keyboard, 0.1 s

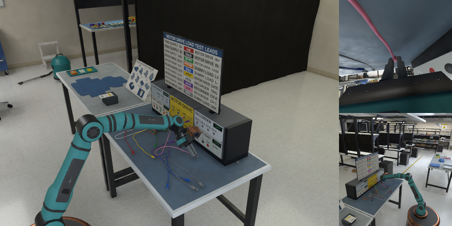R 131 1035 1462, 50 71 -49, 70 0 71, 11. Camera 1070, -1 46 89, 100 2 0

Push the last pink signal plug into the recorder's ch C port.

> d1 r24 s2 q2 x11
